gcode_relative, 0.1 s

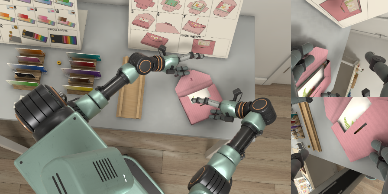R 512 21 78, -35 64 -68, 33 -60 -73, 107, tips 0 -63 145, 12 61 147, -12 61 147. L 602 179 81, 77 -43 -46, 44 -15 88, 89, tips 0 54 146, 12 -53 147, -12 -52 147. Base. Camera 112 -83 1308, 20 22 -95, 75 -67 0

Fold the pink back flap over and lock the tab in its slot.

T1 G91 G1 X0.0 Y0.0 Z0.0 A0.0 B0.0 C0.0 S113.3
T2 G91 G1 X0.3 Y-0.2 Z-5.4 A0.0 B0.0 C0.0 S89.5
